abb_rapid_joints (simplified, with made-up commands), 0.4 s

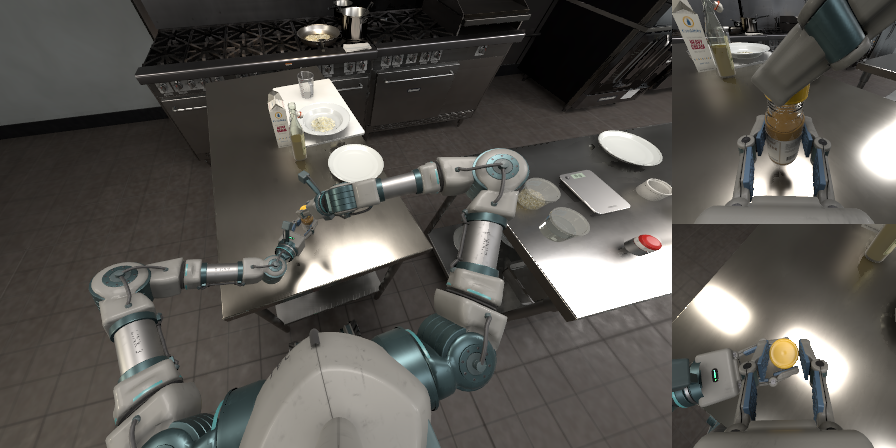R joints 121 40 -116 122 -112 45 61, 512 -65 162, 55 38 -74, 56 -83 -1, 38. L joints 91 27 -117 119 -18 -52 -70, 513 -64 87, 74 -64 -21, -66 -75 0, 41. Torso joints 362. Base. Head -18 58. Camera 76 -23 751, 50 -17 -85, -31 -95 0
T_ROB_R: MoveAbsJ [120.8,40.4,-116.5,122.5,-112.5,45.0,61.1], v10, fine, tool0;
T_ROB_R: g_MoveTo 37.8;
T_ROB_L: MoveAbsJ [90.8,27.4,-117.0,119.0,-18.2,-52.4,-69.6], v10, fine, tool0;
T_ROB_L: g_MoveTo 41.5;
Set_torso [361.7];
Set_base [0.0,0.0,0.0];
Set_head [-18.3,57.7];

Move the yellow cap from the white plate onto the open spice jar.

T_ROB_R: MoveAbsJ [120.4,40.0,-116.5,122.0,-112.7,44.9,61.0], v10, fine, tool0;
T_ROB_R: g_MoveTo 27.1;
T_ROB_L: MoveAbsJ [91.1,27.3,-117.0,119.1,-17.8,-52.5,-69.9], v10, fine, tool0;
T_ROB_L: g_MoveTo 29.9;
